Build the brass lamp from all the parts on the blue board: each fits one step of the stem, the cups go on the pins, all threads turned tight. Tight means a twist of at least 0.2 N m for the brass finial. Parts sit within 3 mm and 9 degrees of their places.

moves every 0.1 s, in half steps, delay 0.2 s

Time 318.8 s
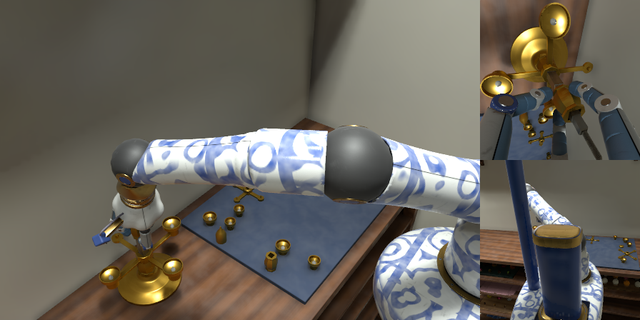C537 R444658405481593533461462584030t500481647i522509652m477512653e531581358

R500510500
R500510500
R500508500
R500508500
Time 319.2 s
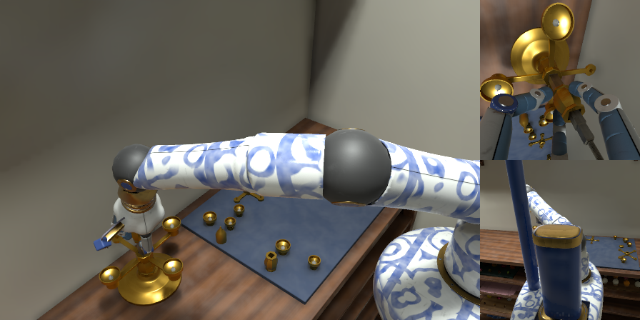C537 R444661405481593533461462584030t500481647i522509652m477512653e530582357

R502508501
R500510500
R500510500
R500510500
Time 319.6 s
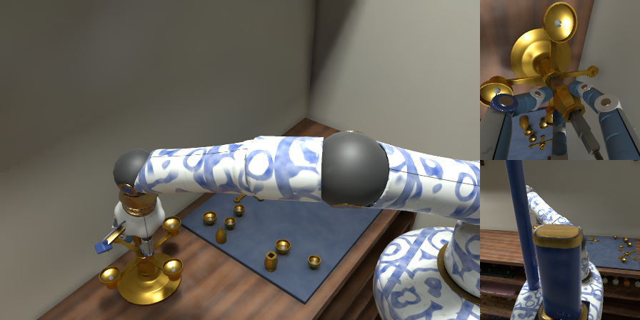C537 R444663405481593533461462584030t500481647i522509652m477512653e530583357

R502510501
R500510500
R500510500
R500508500
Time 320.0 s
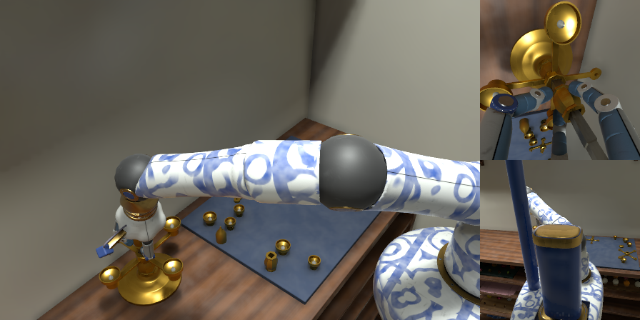C537 R444665405481593533461462584030t500481647i522508652m477512653e529584357

R500508500
R500510500
R500510500
R500510500
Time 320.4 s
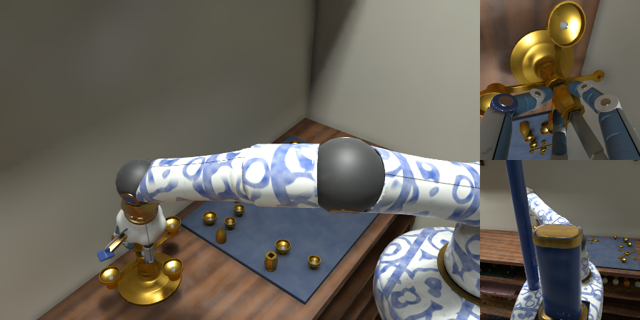C537 R444668405481593533461462584029t500481647i522508652m477512653e529585357

R500508500
R500508500
R502506501
R502504501
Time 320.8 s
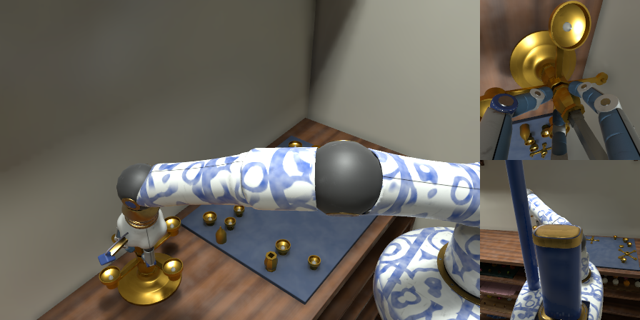C537 R444670405481593533461462584029t500481647i522508652m477512653e529587357

hold
hold
R500500500i506505499m494504499
Ri505505499
Ri505506499m494504499
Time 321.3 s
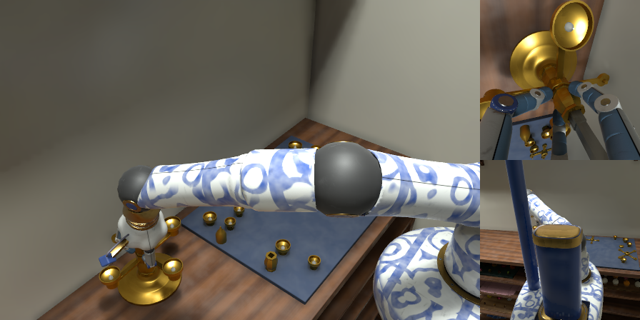C537 R444671405481593533461462584030t500481647i522509652m477512653e528587357

R500500500i505505499m494504499
Ri506505498m495504498
Ri506504498m495503498
Ri504503498m497502498
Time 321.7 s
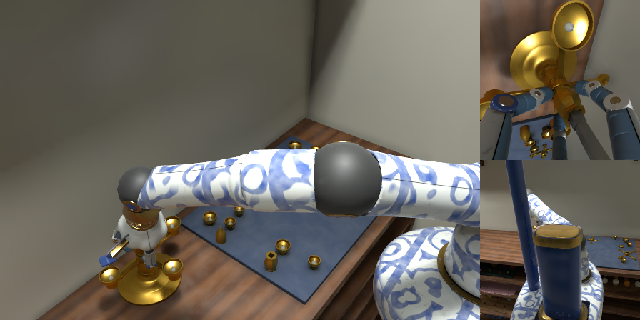C537 R444671405481593533461462584040t500481647i528515651m470516651e528587357

Ri501501498m500501498
Ri499500498m501500498
Ri499500498m502499498
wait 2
R506478492t500490500i495497500m505497500e506492487
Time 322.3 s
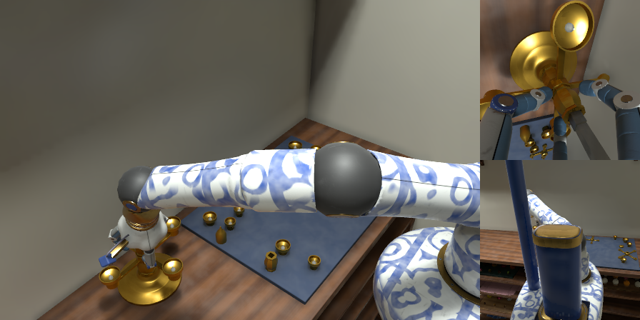C537 R444671405481593533461462584044t500481647i531517647m469518647e528587357

R515456482t500484500i499500500m500500499
R541446463500500497500t500483500i503502500m497502500
R564448450500498497500
R585466452500496497500
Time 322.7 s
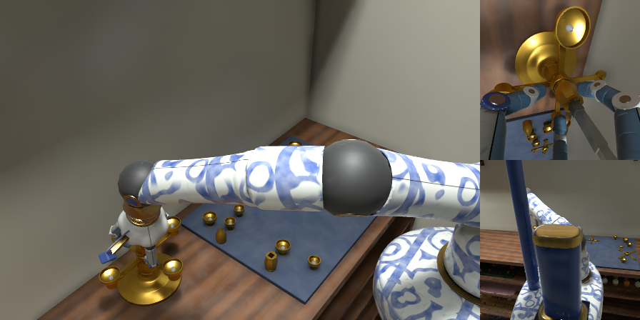C537 R446665402481593533461462584049t500469647i529516647m471517647e530584355

R597488466498494496500
R594504502497494493500
R585508543497494493500
R574512579497494493500
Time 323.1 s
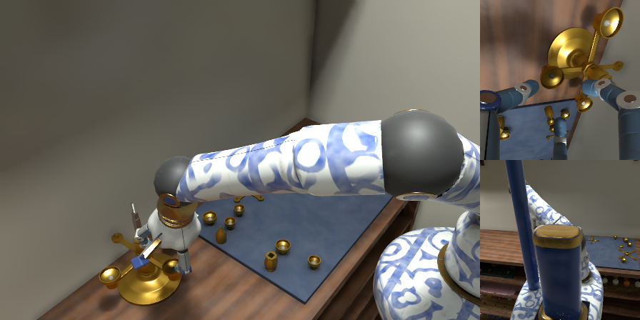C537 R462659394481593531457463583060t500462647i533519647m468519647e543569346

R568514602496492495500e504466561
R563514612496492495500
R560514616496492492500
R560512616496490492500
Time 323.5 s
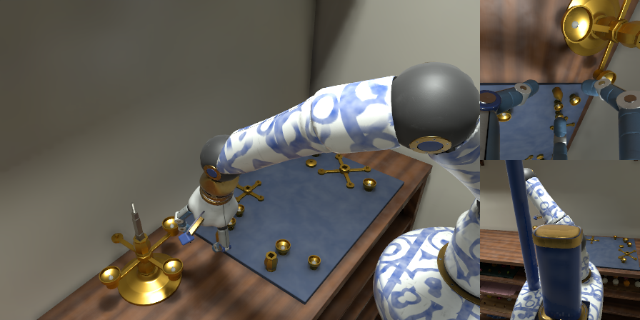C537 R480662411482594527451467581060t500462647i533519647m467519647e548560354

R560514616496490495500
R560514616496490495500
R560514616496490495500
R559512615496490495500
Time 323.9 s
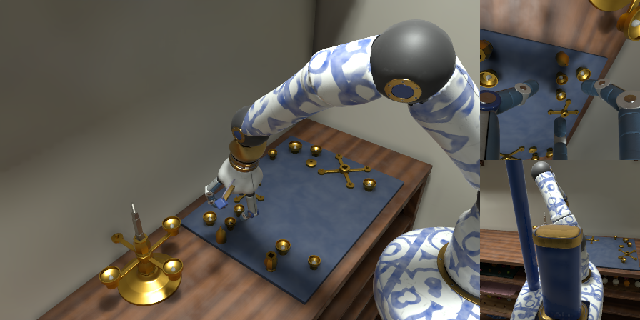C537 R492665435484596523444472578060t500462647i533519647m467519647e548555373

R559512615496488495500e506508589
R562514614496488495500e506514589
R562514614495490497500e508520589
R560514616495490497500
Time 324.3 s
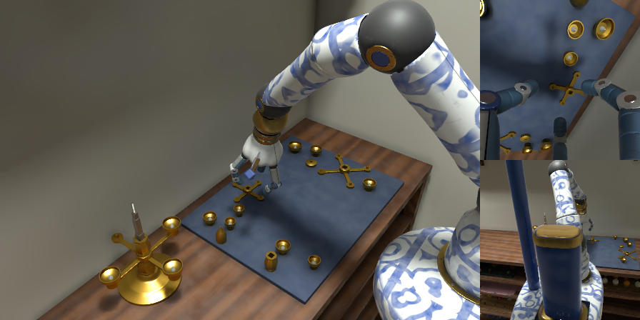C537 R505668459486597519436476573060t500462647i533519647m467519647e549555393

R559514615495490497500
R559512615498490496500
R560512613498490496500
R560514613497492498500
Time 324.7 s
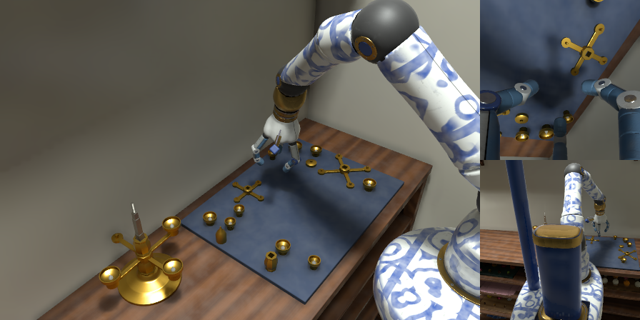C537 R517671483487598514430481569060t500462647i533519647m467519647e551561412

R558514612497492498500
R556514605498492499500
R549512593498494499500
R538508571
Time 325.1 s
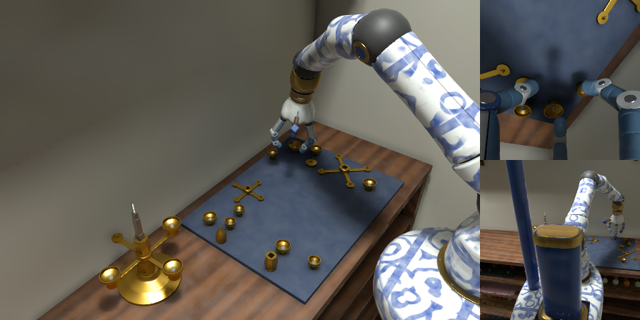C537 R530674507489599510426485565060t500462647i533519647m467519647e556571431

R524506549500498500500
R511502522
R503500507
R500500500
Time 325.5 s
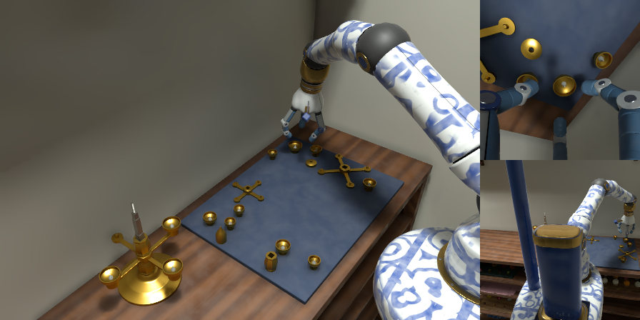C537 R537676521489599508424486563060t500462647i533519647m467519647e561581442

hold
Rt500511500i501501500m498501500
Rt500508503
Rt500518497
Rt500525489
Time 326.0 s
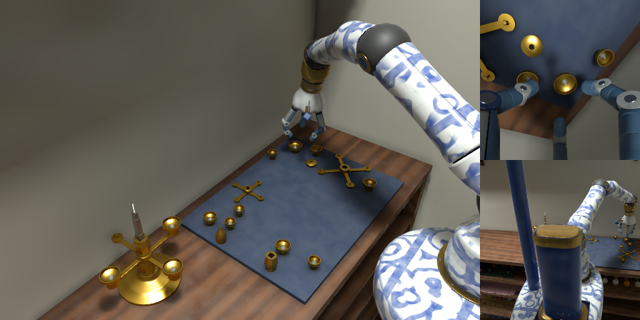C537 R537676521489599509424486563059t500464647i533519647m467519647e562581443

Rt500525488
Rt500523485
Rt500518487
Rt500516488
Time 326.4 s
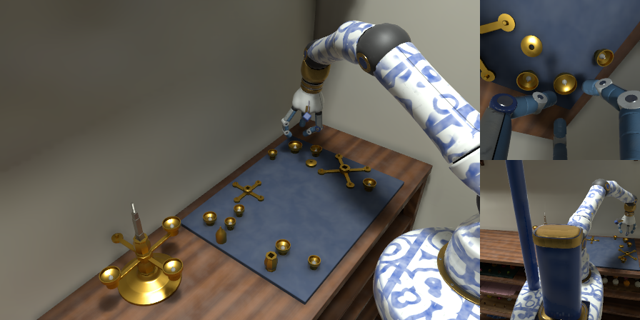C537 R537676521489599509424486563045t500487641i534520647m466520647e562581443

Rt500513490
Rt500512491
Rt500512485
Rt500512486
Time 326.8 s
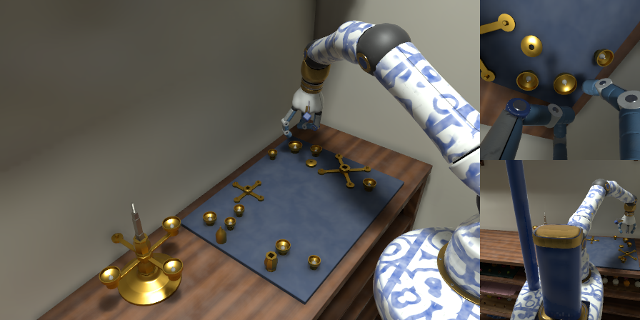C537 R537676521489599509424486563045t500513625i534520647m466520647e562581443

Rt500507490
R500502500t500503494
R499520502502500501500t500501496e492512501
R496540502t500500496
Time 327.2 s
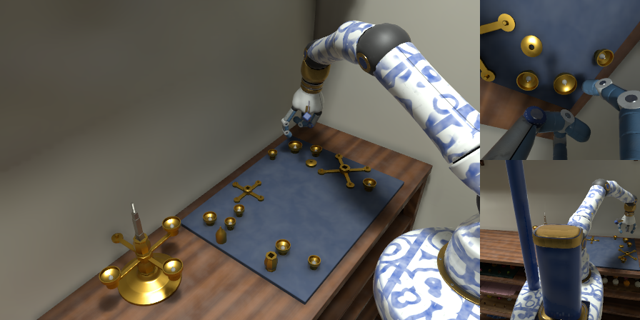C537 R537676521489599509424486563054t500526609i534520647m466520647e562581443

R496550502t500500496
R499548502t500500496
R500540500t500500496
R500530500t500500497
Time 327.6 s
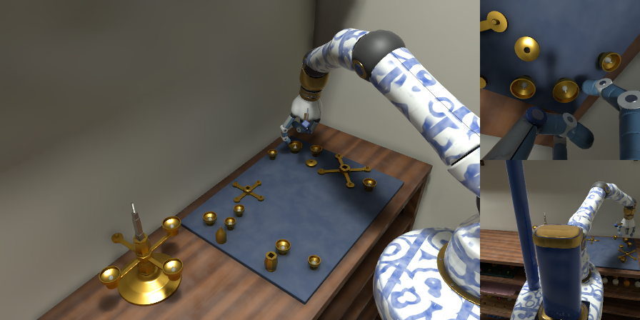C537 R537683521489599509424485563055t500527604i534520647m466520647e560585444

R500516500
hold
Rt500501501
hold
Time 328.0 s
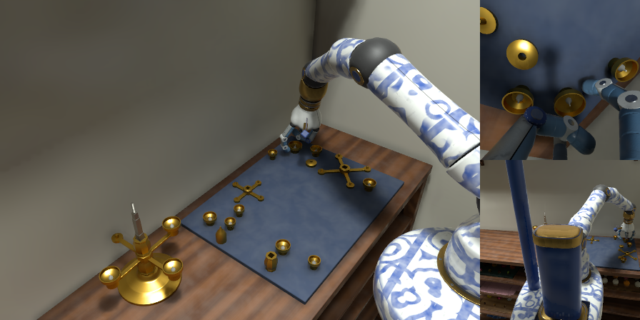C537 R537690521489599510424485563055t500527599i534520647m466520647e560589446

R500500500t500501502i491494500m508495500
Ri494496502m506496502
Rt500500502i494496502m506497502
Ri494497502m506497502
Ri493496501m507496501
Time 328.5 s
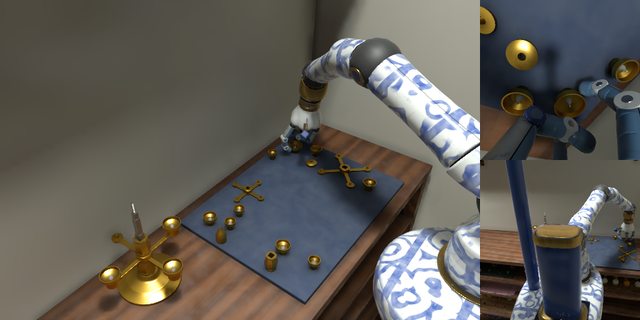C537 R537690521489599510424485563048t500528601i529517647m470517647e560589446

Ri492496500m508495500
Ri491496500m509495500
Ri490496499m511495499
hold
